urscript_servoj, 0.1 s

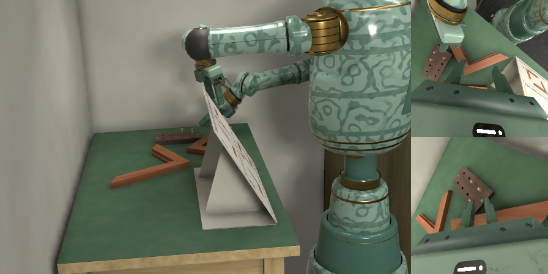R joints 46 14 -68 80 30 -57 -91, 569 13 59, 65 34 -67, 7 -92 -39, 22. L joints 90 31 -96 92 124 -90 145, 462 100 186, -11 -20 -97, -85 52 -1, 60. Torso joints 428. Base. Camera -629 1816 765, 52 -79 -33, -84 -54 -5
servoj([0.8105, 0.2394, -1.1808, 1.3901, 0.5254, -0.9896, -1.5936]) # right
rq_move(203) # right
servoj([1.5669, 0.5442, -1.6697, 1.6141, 2.1683, -1.5749, 2.5236]) # left
rq_move(115) # left
set_torso([0.428])
set_base([0.000, 0.000, 0.0000])

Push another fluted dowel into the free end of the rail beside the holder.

servoj([0.9430, 0.1881, -1.3238, 1.2793, 0.6286, -0.9340, -1.9091]) # right
servoj([1.5663, 0.5414, -1.6720, 1.6082, 2.1765, -1.5798, 2.5214]) # left
